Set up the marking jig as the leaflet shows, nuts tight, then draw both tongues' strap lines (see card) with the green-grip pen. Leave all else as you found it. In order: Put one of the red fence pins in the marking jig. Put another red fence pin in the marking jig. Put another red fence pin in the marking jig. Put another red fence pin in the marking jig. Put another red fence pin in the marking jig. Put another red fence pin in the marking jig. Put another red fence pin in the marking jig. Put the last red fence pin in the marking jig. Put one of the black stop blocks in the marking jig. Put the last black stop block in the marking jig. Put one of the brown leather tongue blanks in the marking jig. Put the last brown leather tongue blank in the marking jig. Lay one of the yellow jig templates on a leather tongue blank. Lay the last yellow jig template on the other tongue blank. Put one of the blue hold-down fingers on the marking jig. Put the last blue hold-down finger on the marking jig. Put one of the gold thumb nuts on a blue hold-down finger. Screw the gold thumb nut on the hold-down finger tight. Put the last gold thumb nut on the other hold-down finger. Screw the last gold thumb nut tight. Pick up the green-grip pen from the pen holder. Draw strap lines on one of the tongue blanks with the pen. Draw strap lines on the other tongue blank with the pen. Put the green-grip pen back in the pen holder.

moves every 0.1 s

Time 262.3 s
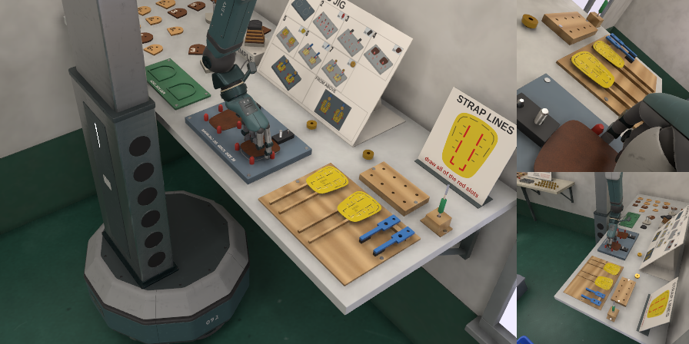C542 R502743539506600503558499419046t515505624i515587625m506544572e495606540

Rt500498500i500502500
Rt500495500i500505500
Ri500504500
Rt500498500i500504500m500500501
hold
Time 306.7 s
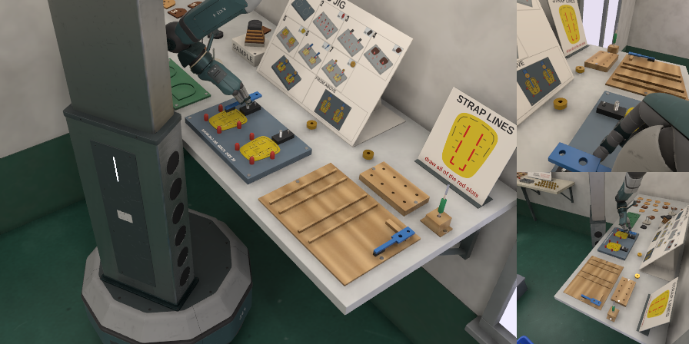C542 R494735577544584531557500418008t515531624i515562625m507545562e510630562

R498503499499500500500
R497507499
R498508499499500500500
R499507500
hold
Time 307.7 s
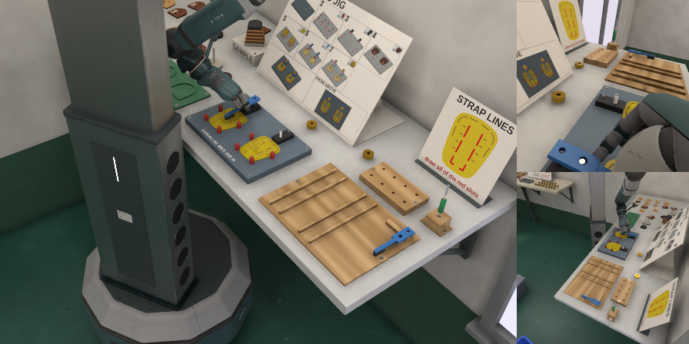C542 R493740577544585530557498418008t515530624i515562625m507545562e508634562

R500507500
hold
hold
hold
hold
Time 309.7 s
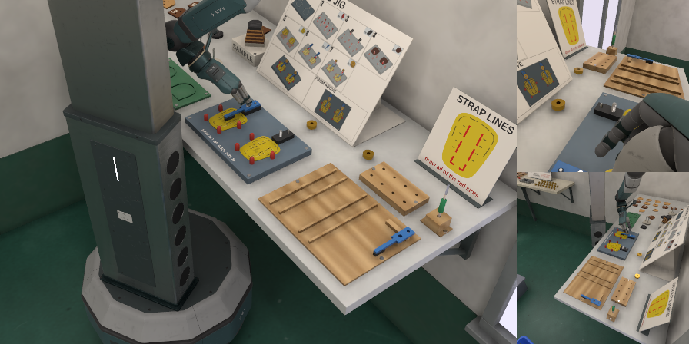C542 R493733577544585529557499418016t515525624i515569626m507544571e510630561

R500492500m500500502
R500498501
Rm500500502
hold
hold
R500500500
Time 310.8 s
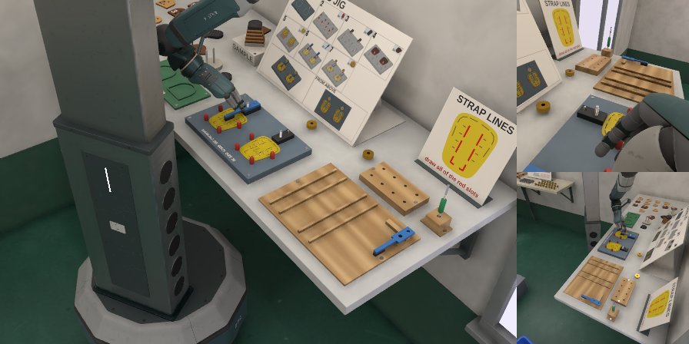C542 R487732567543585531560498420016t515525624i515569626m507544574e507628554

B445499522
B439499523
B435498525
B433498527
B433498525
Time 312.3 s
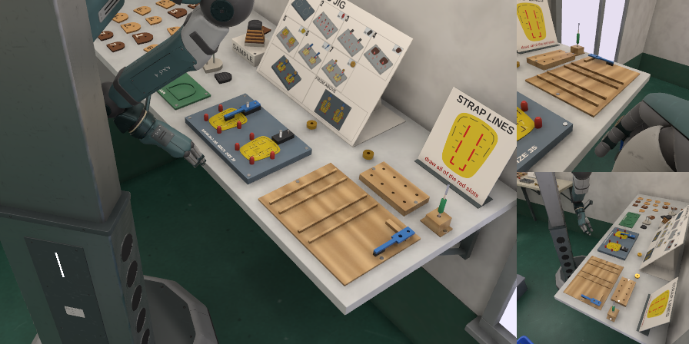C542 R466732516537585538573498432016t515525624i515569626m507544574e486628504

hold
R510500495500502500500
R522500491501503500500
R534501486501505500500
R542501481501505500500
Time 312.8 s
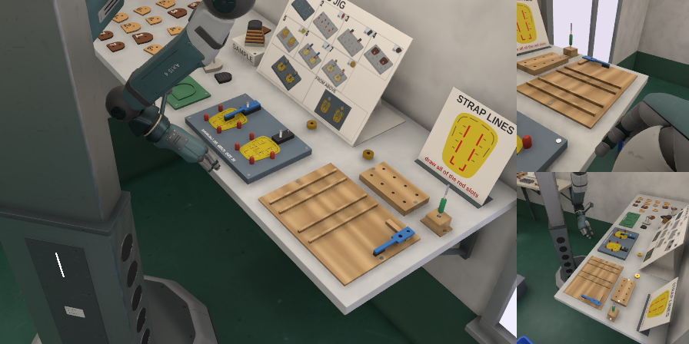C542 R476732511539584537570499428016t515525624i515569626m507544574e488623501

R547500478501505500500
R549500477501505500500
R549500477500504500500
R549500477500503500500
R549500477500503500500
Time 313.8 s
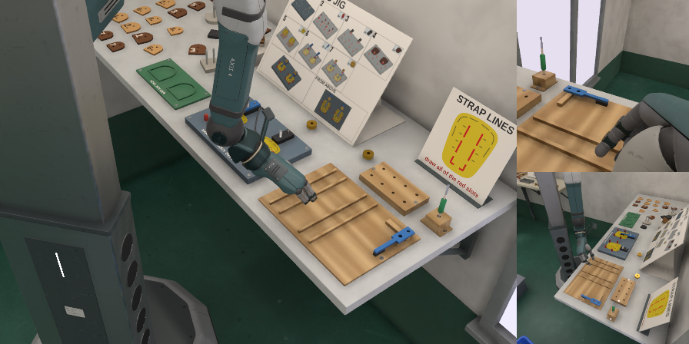C542 R530733488544583534560500420016t515525624i515569626m507544574e489603491

R548500477500502500500
R548500477
R549500476500501500500
R549500476500501500500
R548500476500501499500
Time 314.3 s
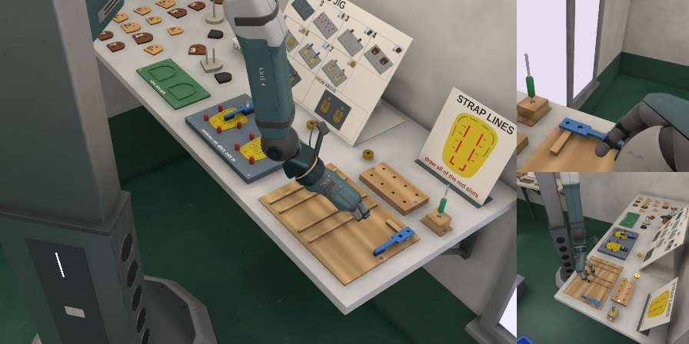C542 R557734476544583533559501419016t515525624i515569626m507544574e488607489

R548501476500501499500
R544503478500501500500
R538506481
R522511488
R507515494
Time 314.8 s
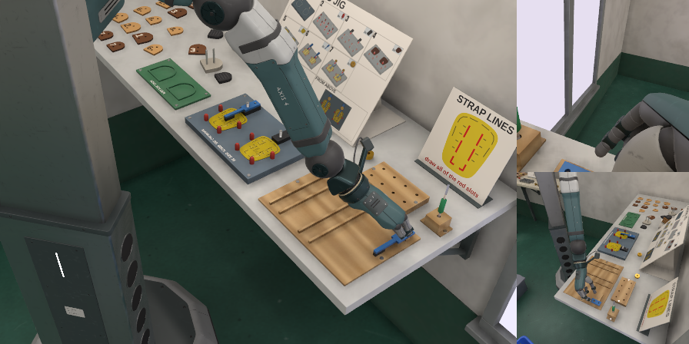C542 R575737468545584532558501418016t515525624i515569626m507544574e485622489

R500511498
hold
hold
hold
hold
R499507498
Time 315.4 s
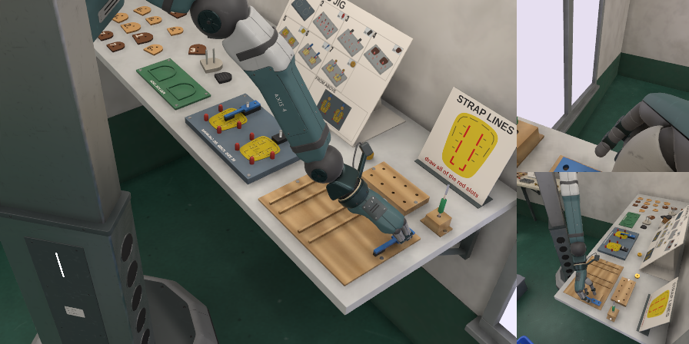C542 R575739468545583532557500418016t515525624i515569626m507544574e484626489

R498513497499500500500
R498516498
R500514499
hold
R500502499
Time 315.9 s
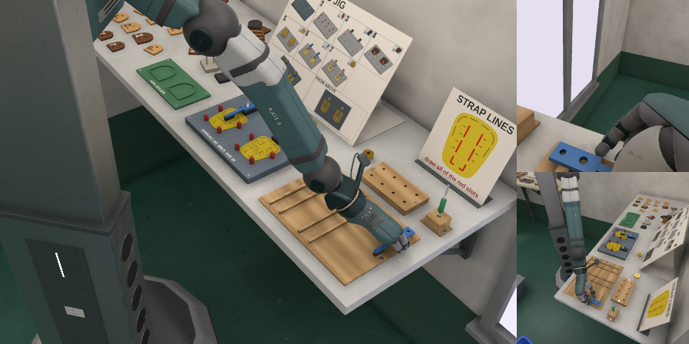C542 R575746467545584531558500418016t515525624i515569626m507544574e480635490

R500500499
Rt500505500i500494500
hold
Rt500505500i500494500
Rt500504500i501493500
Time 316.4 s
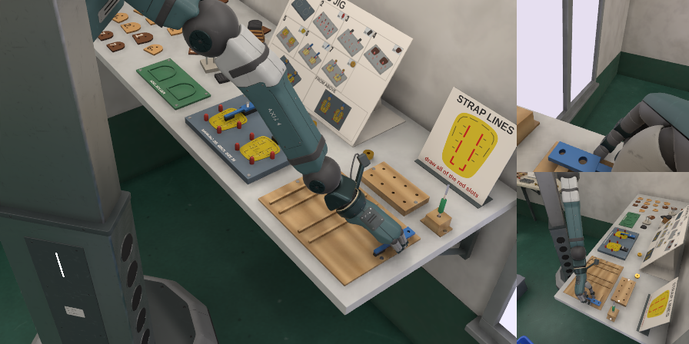C542 R575746467545584531557500418010t515529625i515564626m507544574e480635490

Rt500502499i500495498
Rt501508498i502490497m500500498
Rt501515495i502486494m500500497
Rt501517495i502486495
Ri502485495m500500497
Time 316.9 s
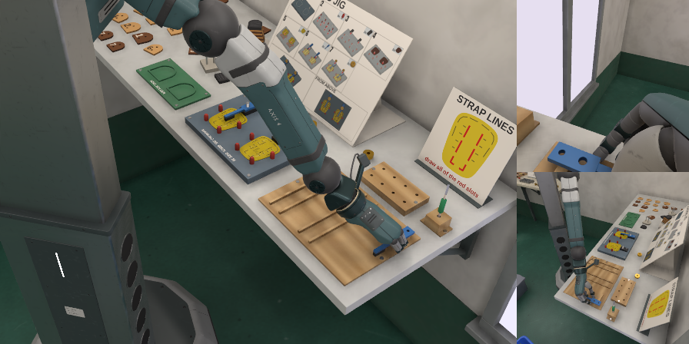C542 R575746467545584531557500418008t515530624i515561625m507544571e480635490

Rt502516495m500500497
Rm500500497
Rm500500497
hold
R500498500m500500497
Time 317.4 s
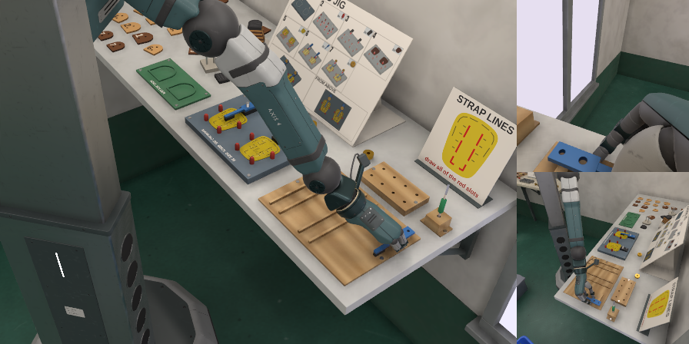C542 R575746467545584531557500418008t515530624i515562625m507544567e480635490

R500492500
R498485501m500500497
R489483507
R478483514500499500500m500501498
R466489521
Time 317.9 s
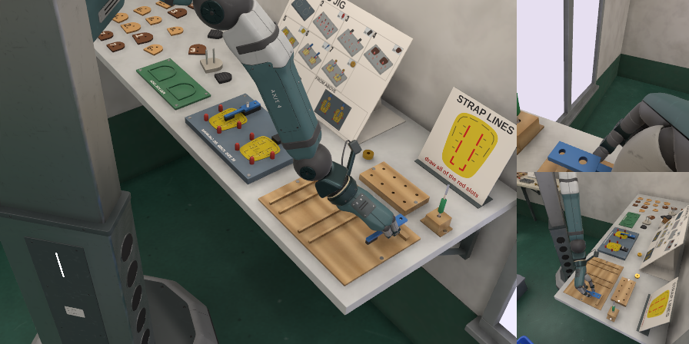C542 R570739469545583531558499418008t515530624i515562625m507544564e485621489

R457495526500498500500
R454499529500498501500
R454499531501498501500
R453500531501497500500
R453500530500497500500
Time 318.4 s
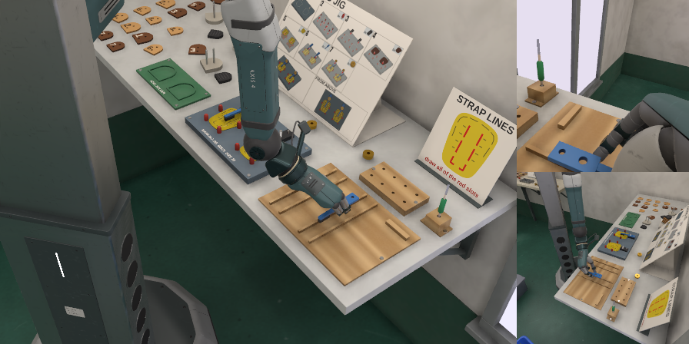C542 R543737484544583533561499421008t515530624i515562625m507545563e489608491

R453500530500497500500
R453500531501497500500
R453499531500496500500
R454499530500495501500
R454500530500495501500
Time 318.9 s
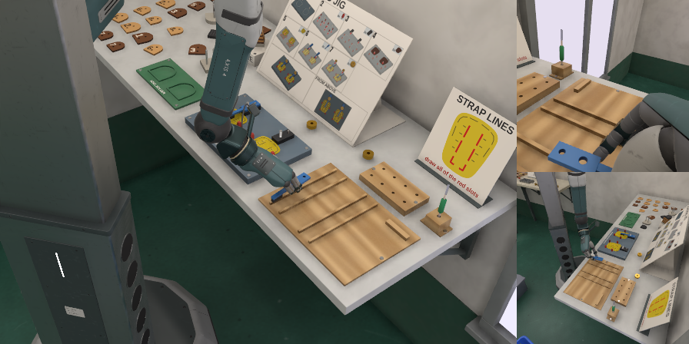C542 R518736499541584536566499425008t515531624i515562625m507545563e490607496

R454500530501495500500
R455500529500495500500
R457500527500494500500
R466500522500495500500
R476500516501496500500
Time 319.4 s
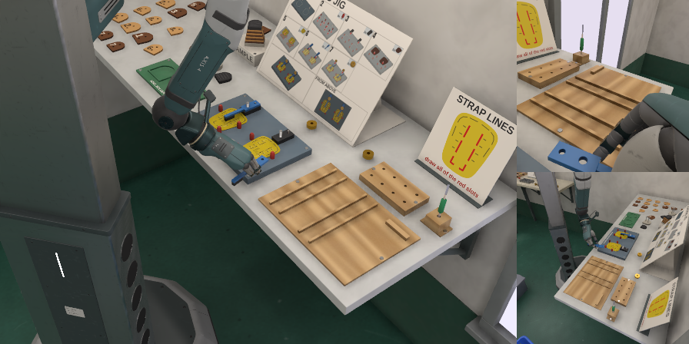C542 R497736512538584539573499431008t515531624i515562625m507545563e491613503

R488500509
R496500504
hold
hold
hold
B507500496
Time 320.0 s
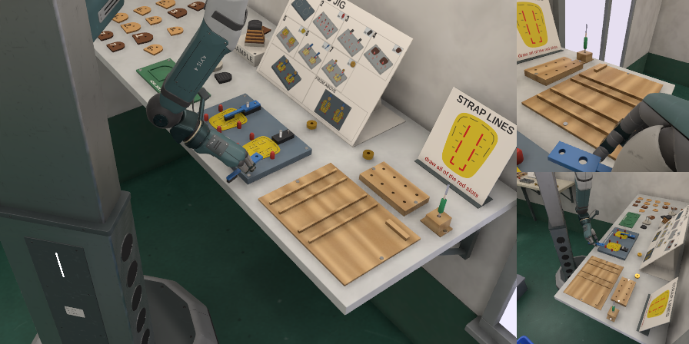C542 R495736514537584540573500432008t515531624i515562625m507545563e491614505

B519500490
B533499482
B544499476
B553499472
R500500499 B560498469
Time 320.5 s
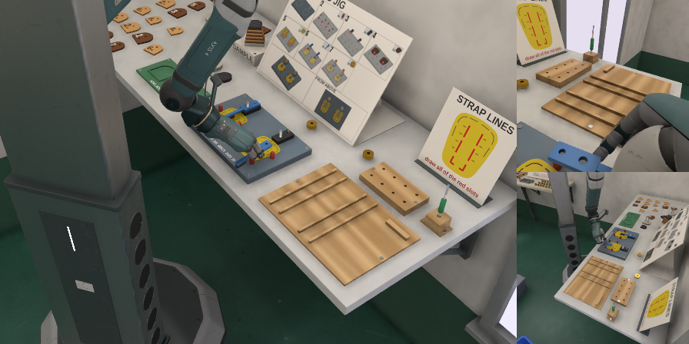C542 R501736527541584537568500427008t515531624i515562625m507545563e495614517

B563498466
R500500500500500500500 B562498468
B558498471
B552499474
R500500499 B542499479
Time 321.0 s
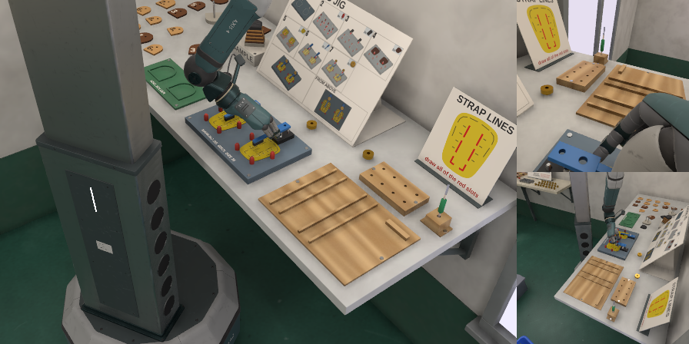C542 R512736546544584532559500419008t515531624i515562625m507545563e505614537

B530499484
B516500491
hold
hold
hold
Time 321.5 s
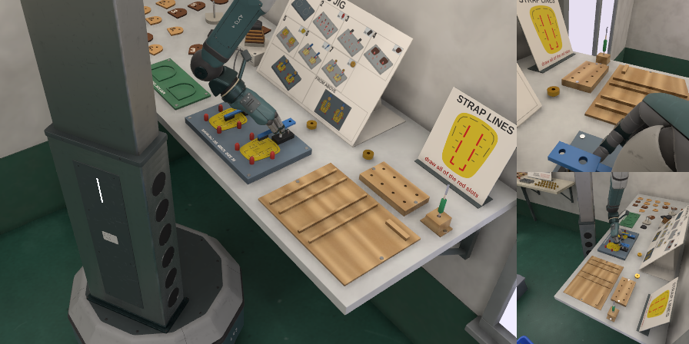C542 R514736549545584531557500418008t515531624i515562625m507545563e508614542

hold
hold
hold
hold
R498502498499500501500
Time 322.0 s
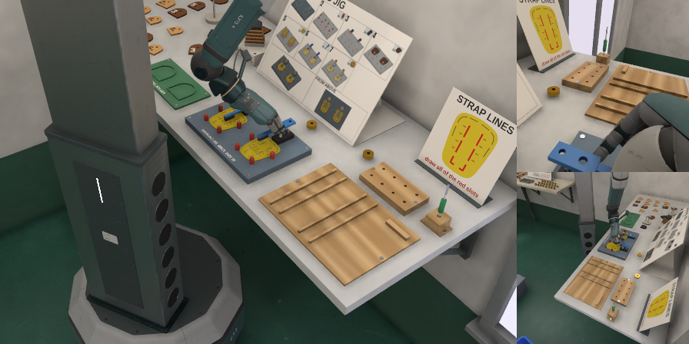C542 R514736549545584531557500418008t515531624i515562625m507545563e508614542

R497505496497499501500
R497507496498499501500
R499507498
hold
R500501500500500500500
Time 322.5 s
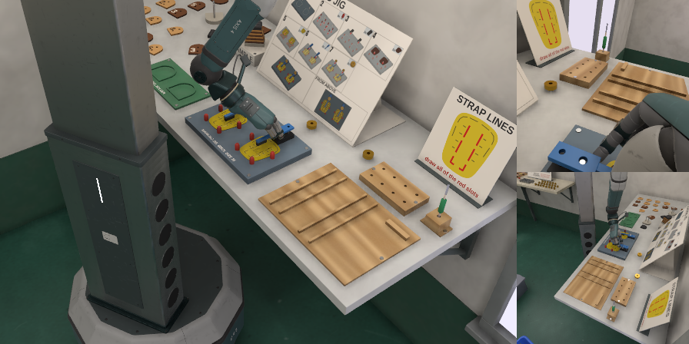C542 R513739548544585530558499418008t515531624i515562625m507545563e507617541

hold
hold
R500503500
R500506500
R500507500
R499506500
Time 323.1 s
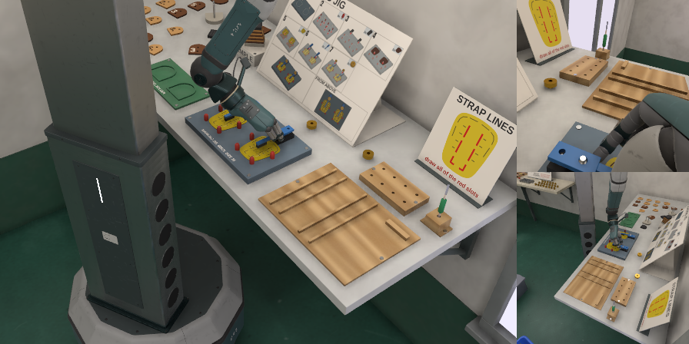C542 R513741548544585529558498418008t515531624i515562625m507545563e507618541

R499504500
hold
hold
Rt500508498i501492498
Rt499500500i500499500
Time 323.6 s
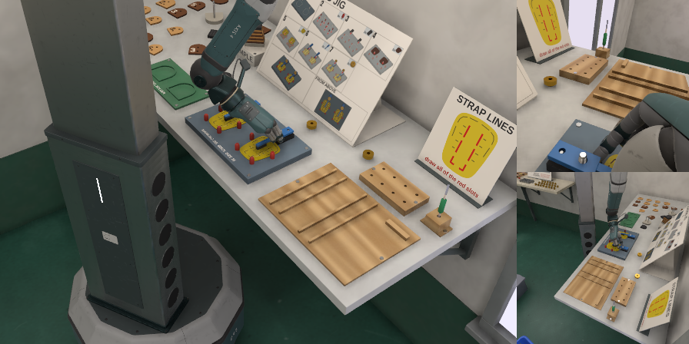C542 R513742548544585529558498418009t516530624i515562626m507545563e507619541

Rt500498500i500502500
Rt500496500i500504500
Rt500496500i500504500
Ri500503500
Rt500499500i500503500m500500501
Rm500499505
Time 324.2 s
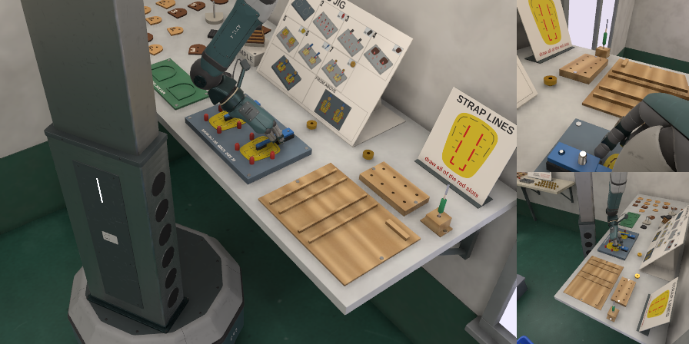C542 R513742548544585529558498418016t515525624i515567626m507545563e507619541

R501494500m499498507
R501485500m499499508
R500479500t500499500m500500502
R500478500m500500502
R500483500m500500502
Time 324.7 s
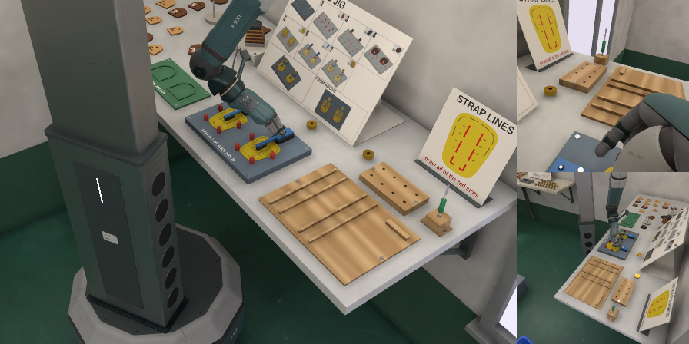C542 R513734547544585529558498418016t515525624i515569626m506544571e508612540

hold
Rm500500502
R500500501m500500502
hold
R504499503500498500500t500495501i500504500
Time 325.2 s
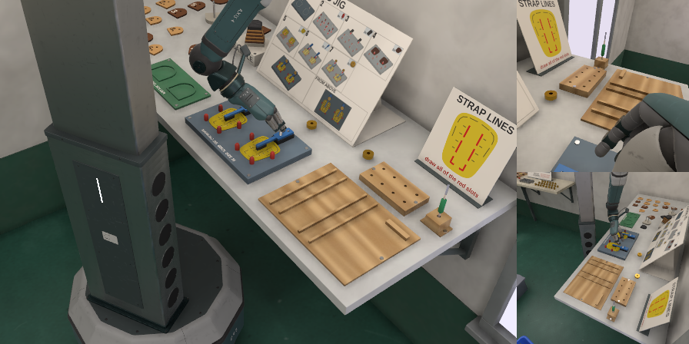C542 R513732548544585530558499419017t515525624i515569626m506543574e509611540

R511499509500495501500
R520499516499492501500t500496500i500504500
R528499523499489501500
R533499527499488502500
R536498529499488502500
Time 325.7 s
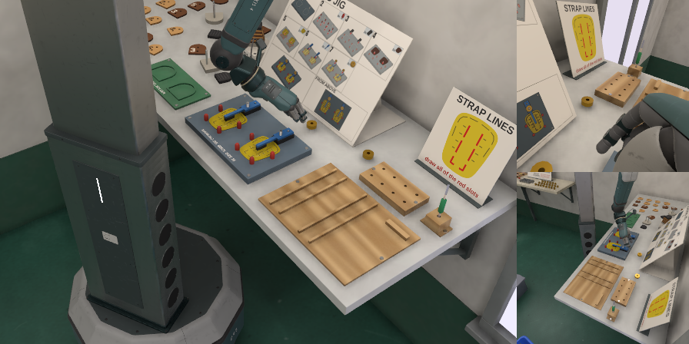C542 R526732558536587535571499430023t515520624i515574626m506543574e512605551

R535502529499488502500
R531509527499490502500
R522516520499493502500
R510520510499496502500
R503516502
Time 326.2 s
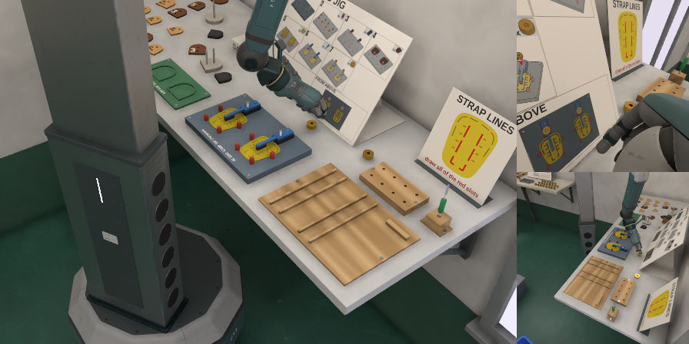C542 R538739568528588538580500440024t515520624i515574626m506543574e514606562

R500508500
hold
hold
hold
hold
R499506498
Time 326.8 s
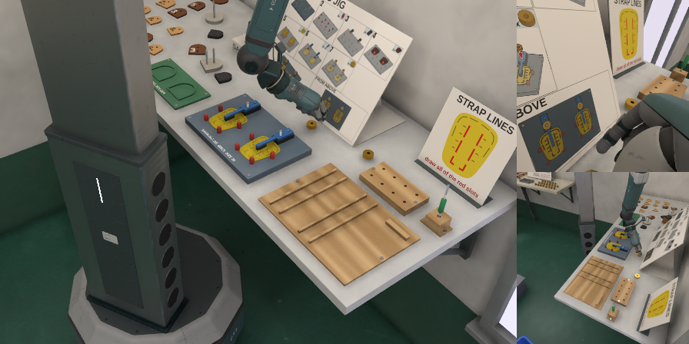C542 R538740568528588538580500440024t515520624i515574626m506543574e514608562

R499511498
R499513498
R500513498
R499512499
R500510499
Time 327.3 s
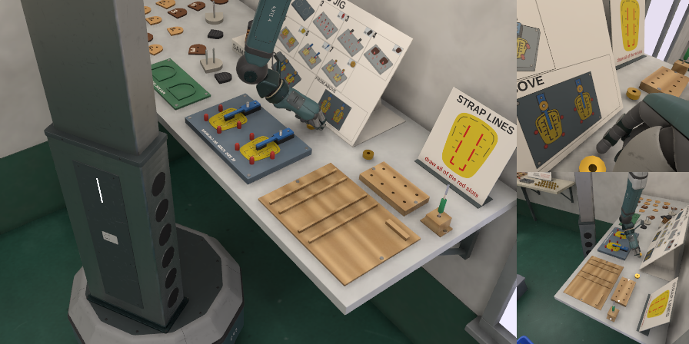C542 R537747568528588537580500440024t515520624i515574626m506543574e513614561

R500506499
hold
R499500500500500500500
Rt500512500i500488500
Rt500505499i500495499m500500499
Rt500509498i501491498m500500497
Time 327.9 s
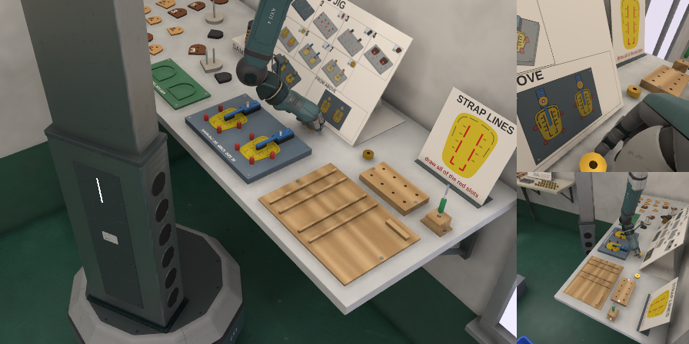C542 R537748567528588537580500440014t515526624i515567626m506543574e512616561

Rt500506499i500494499
Rt500505500i500496500m500500497
R500500500m500500497
Rm500500497
Ri500496499m500500497
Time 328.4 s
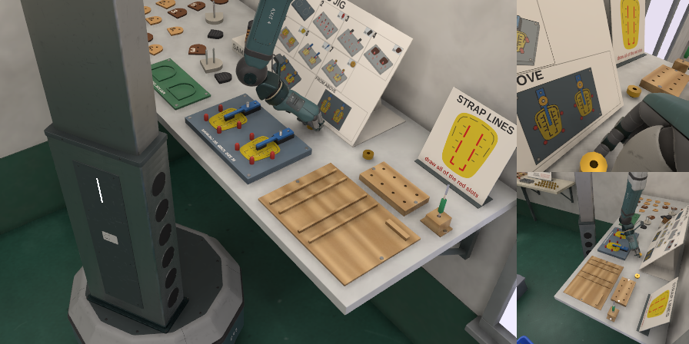C542 R537748567528588537580500440012t515528624i515566625m507543569e512616561

hold
R500499500t500505499m500501498
R500496500i501496499
R501489500t500506499i501494499
R501479500m500500499
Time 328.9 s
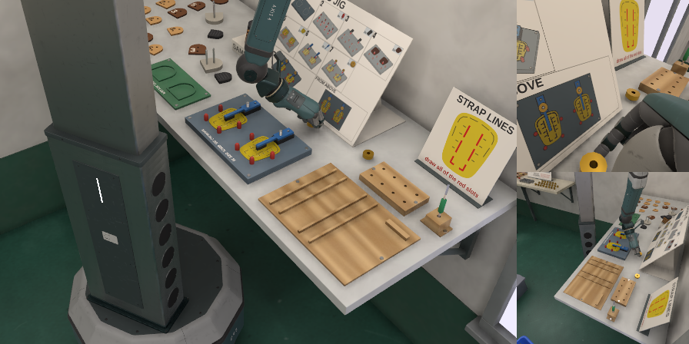C542 R537746567528589537580500440012t515528624i515566625m507544567e513614561

R496470501
R488463503
R475469507500499499500t500507498m500500499
R461485512500498499500t500508498i501493498
R452498515500497500500i501492498m500500498
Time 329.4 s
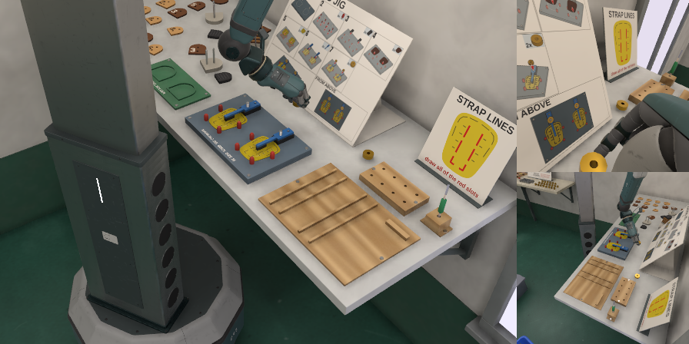C542 R525731570528588538581499441012t515528624i515565626m507544565e514602562

R449501515500496500500m500501498
R449501515500496500500
R449501515501496500500
R456503513501496500500
R468507510
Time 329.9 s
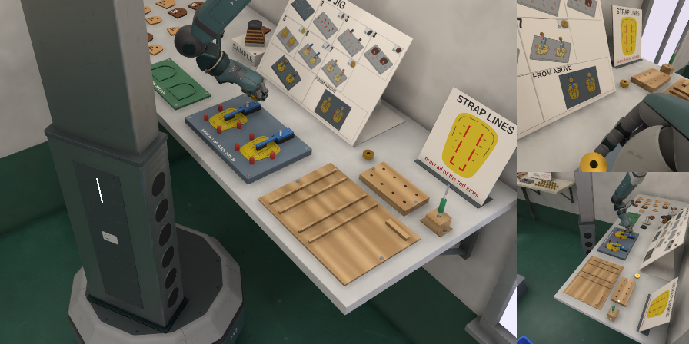C542 R501732577526588539585499447012t515528624i515565625m507545563e513615568

R481509506500498501500
R491506503
R497502502500499500500
hold
R500500500
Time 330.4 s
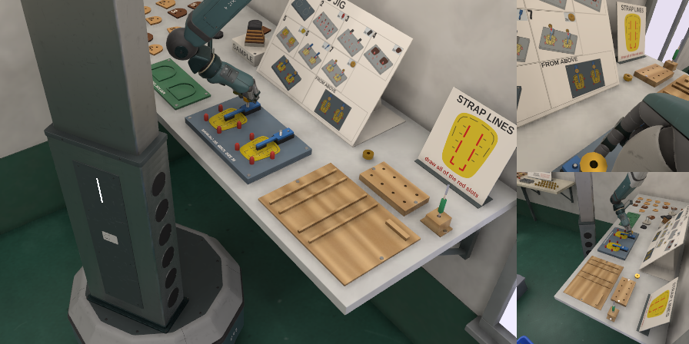C542 R496734578524588540586500449012t515528624i515565625m507545563e512620570

hold
hold
R500502500
R500505500
R499506500
R499505500
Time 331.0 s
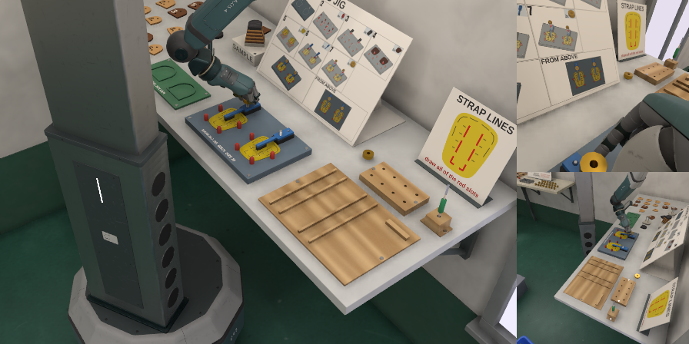C542 R496736578524588540586500449012t515528624i515565625m507545563e511621570

hold
hold
hold
R500503500
R500505500
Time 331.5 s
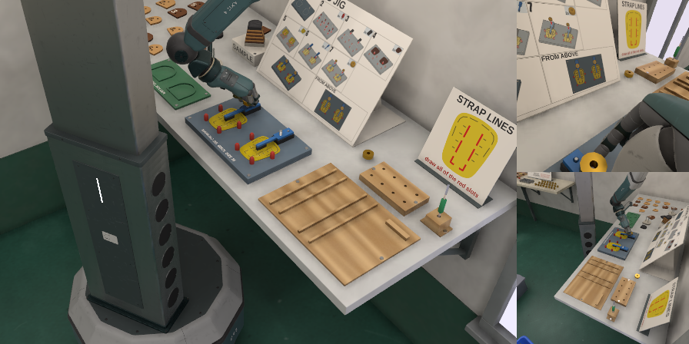C542 R495738579524588540586500449012t515528624i515565625m507545563e511622570

R500504500
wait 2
Rt500504499i500496499
Rt499500500i499500500
Rt500498500i500502500
Rt500496500i500504500
Rt500491500i500510500m500500502
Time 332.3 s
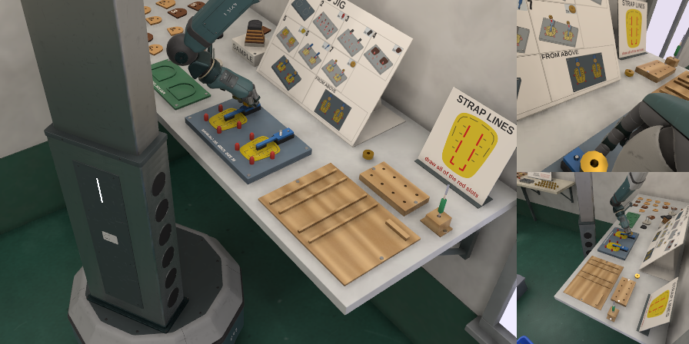C542 R495738579524588540586500449015t515526624i515567625m507545563e511623570

Rm500499506
Rt500495500i500505500m500498508
Rm500499507
Rm500500505
hold
